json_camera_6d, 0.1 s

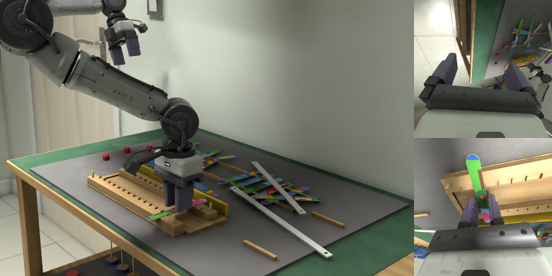R -58 129 1096, -1 96 29, -66 -23 72, 23. L -254 -256 1704, 24 97 -2, 58 -16 -80, 94. Base. Camera 492, 1 -96 -29
{"right": {"position": [-0.058, 0.129, 1.096], "rotation": [-0.754, 0.186, -0.630, -0.657, -0.228, 0.719], "gripper": 0.023}, "left": {"position": [-0.254, -0.256, 1.704], "rotation": [0.777, -0.179, 0.604, 0.582, -0.164, -0.797], "gripper": 0.094}, "base": [0.000, 0.000, 0.000]}

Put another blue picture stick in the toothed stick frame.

{"right": {"position": [-0.057, 0.106, 1.101], "rotation": [-0.700, 0.203, -0.685, -0.714, -0.213, 0.667], "gripper": 0.023}, "left": {"position": [-0.254, -0.256, 1.704], "rotation": [0.777, -0.179, 0.604, 0.582, -0.164, -0.797], "gripper": 0.094}, "base": [0.000, 0.000, 0.000]}
